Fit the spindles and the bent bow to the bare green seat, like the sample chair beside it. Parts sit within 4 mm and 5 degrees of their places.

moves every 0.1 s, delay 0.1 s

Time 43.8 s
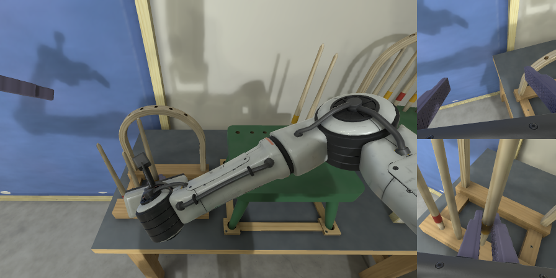C542 R464612335472564571593501537015e552539302 L399551348511565576599500486128e363535233 E500542

R535466504500506499500
R536467504500506499500
R536466504500506500500
R536467504500506500500
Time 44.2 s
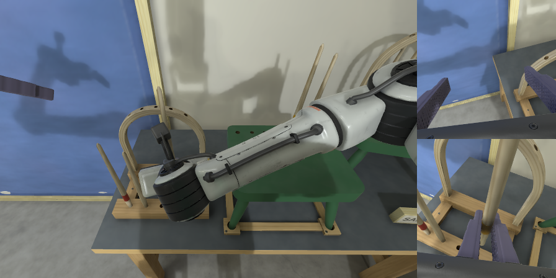C542 R477598336477564573595500530015e564529302 L399551348511565576599500486128e363535233 E500542

R536467504500506500500
R535468504500505500500e530475489
R531472504500505499500e526480490
R524477503500504499500e520486491
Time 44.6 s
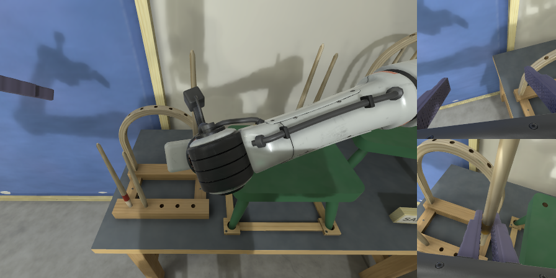C542 R495581338483564575598501521015e578518298 L399551348511565576599500486128e363535233 E500542

R514488502
R504496501500501500500
hold
hold
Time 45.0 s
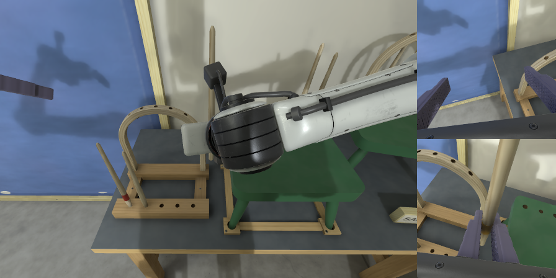C542 R502574339487564575598500517015e584515296 L399550348511565576599500486128e363535233 E500542

R513501505500501500500
R528502512500503500500
R538502517500504500500
R543502519500505500500
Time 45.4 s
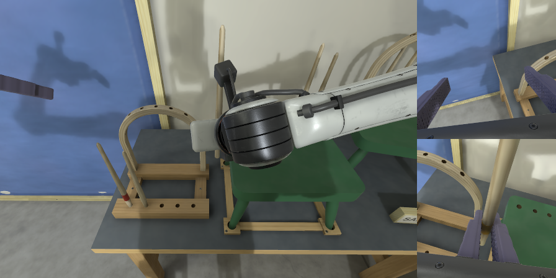C542 R508575341488564576599500515015e589515294 L399551348511565576599500486128e363535233 E500542

R546501520500506500500
R547501521500506500500
R546502522500506500500
R544503523500505499500
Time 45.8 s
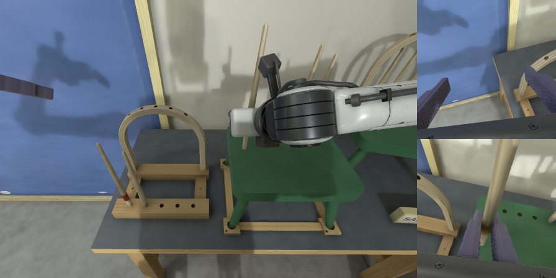C542 R527575350494564576600500507015e604518287 L399551348511565576599500486128e363535233 E500542

R537503527501505499500
R528505531501504500500e509503494
R518507533500502500500
R510507533
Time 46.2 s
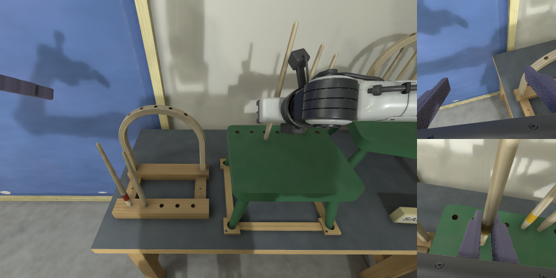C542 R544577362500564577600500500015e612521281 L399551348511565576599500486128e363535233 E500542

R503507528
R500504521
R499501511
hold
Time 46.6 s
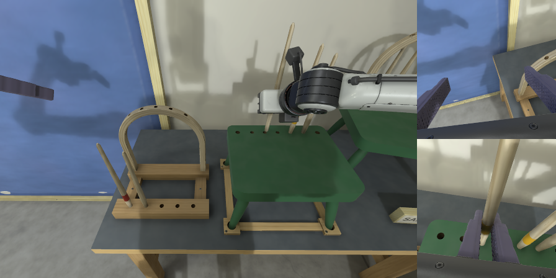C542 R547580375501564577600500499015e609523284 L399551348511565576599500486128e363535233 E500542

R500500500
hold
R500501500500500500504
R500504500501500500500
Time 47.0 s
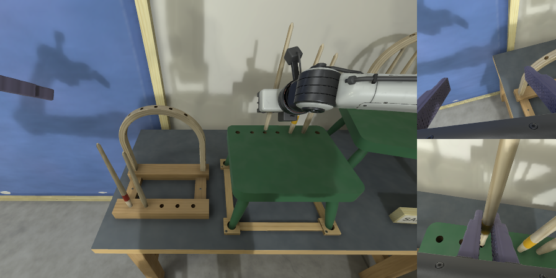C542 R547580375500564577600500499015e609523284 L399551348511565576599500486128e363535233 E500542

R500507499
R500509499501500500500
R500510500
R500512500
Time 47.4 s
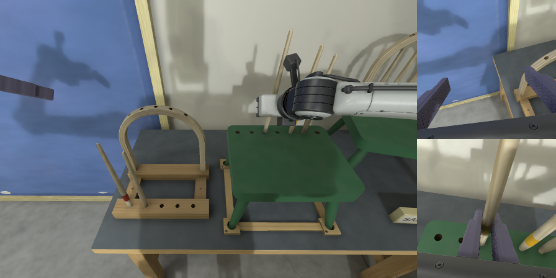C542 R547584375501563578600500499015e609525285 L399551348511565576599500486128e363535233 E500542

R500514500
R500514500
R500513500
R500508500
